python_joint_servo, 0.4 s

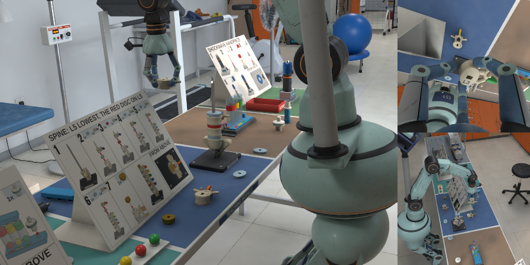R joints -1 15 101 -3 55 103, 464 3 269, 0 -3 -100, -18 -98 3, 41, tips 0 -24 144, 28 11 146, -29 13 146. Torso joints 272. Base. Camera -329 1204 590, 46 -83 -32, -88 -47 -5
arm.servo_j([-0.026, 0.269, 1.768, -0.046, 0.961, 1.803])
arm.gripper.move(0.041)
arm.move_thumb(0.000, -0.024, 0.144)
arm.move_index(0.028, 0.011, 0.146)
arm.move_middle(-0.029, 0.013, 0.146)
torso.move(0.272)
base.move(0.000, 0.000, 0.000)

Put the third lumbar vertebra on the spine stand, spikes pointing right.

arm.servo_j([0.039, -0.018, 1.971, -0.050, 1.057, 1.672])
arm.gripper.move(0.026)
arm.move_index(0.017, 0.010, 0.143)
arm.move_middle(-0.018, 0.010, 0.143)
